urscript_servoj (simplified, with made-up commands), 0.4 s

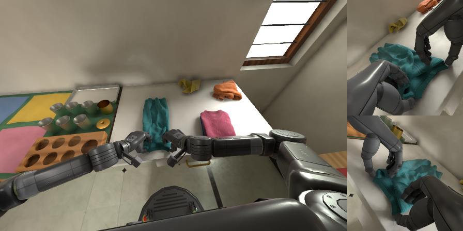R joints 49 42 -83 134 13 -67 70, 338 -22 850, 9 22 -97, 87 45 18, 32, tips 15 23 125, 21 70 126, 4 70 126, -13 71 121, -28 73 110. L joints 41 53 -72 134 19 -56 60, 352 81 849, 9 -23 -97, -87 45 -18, 33, tips 15 -23 124, 21 -71 125, 4 -71 125, -13 -71 122, -28 -72 109. Torso joints 295. Base. Head -8 48. Camera 86 -11 1381, 63 -9 -77, -14 -99 1
right: servoj([0.8631, 0.7305, -1.4426, 2.3391, 0.2237, -1.1607, 1.2177])
right: rq_move(170)
right: set_thumb([0.015, 0.023, 0.125])
right: set_index([0.021, 0.070, 0.126])
right: set_middle([0.004, 0.070, 0.126])
right: set_ring([-0.013, 0.071, 0.121])
right: set_little([-0.028, 0.073, 0.110])
left: servoj([0.7238, 0.9288, -1.2504, 2.3473, 0.3309, -0.9829, 1.0530])
left: rq_move(168)
left: set_thumb([0.015, -0.023, 0.124])
left: set_index([0.021, -0.071, 0.125])
left: set_middle([0.004, -0.071, 0.125])
left: set_ring([-0.013, -0.071, 0.122])
left: set_little([-0.028, -0.072, 0.109])
set_torso([0.295])
set_base([0.000, 0.000, 0.0000])
set_head([-0.1405, 0.8375])

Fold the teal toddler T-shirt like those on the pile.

right: servoj([0.8859, 0.7092, -1.4373, 2.3115, 0.2758, -1.1709, 1.2029])
right: rq_move(209)
right: set_thumb([0.015, 0.031, 0.125])
right: set_index([0.021, 0.061, 0.126])
right: set_middle([0.004, 0.061, 0.126])
right: set_ring([-0.013, 0.065, 0.121])
right: set_little([-0.028, 0.066, 0.110])
left: servoj([0.7545, 0.9043, -1.2525, 2.3226, 0.3844, -1.0078, 1.0329])
left: rq_move(196)
left: set_thumb([0.015, -0.029, 0.124])
left: set_index([0.021, -0.065, 0.125])
left: set_middle([0.004, -0.064, 0.125])
left: set_ring([-0.013, -0.063, 0.122])
left: set_little([-0.028, -0.064, 0.109])
